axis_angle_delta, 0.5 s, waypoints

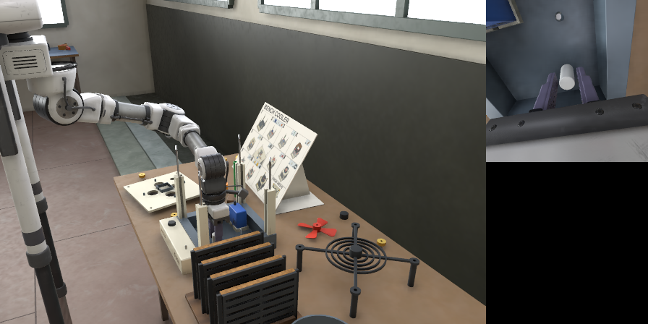R 585 -268 38, 0 0 -100, 0 -100 0, 31. Base. Camera 231 -1260 725, 38 84 -40, 91 -42 -2

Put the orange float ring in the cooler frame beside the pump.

position: 0.4 1.4 3.5; rotation: -0.01 -0.01 -1.00 2.9
base: 0.0 0.0 0.0
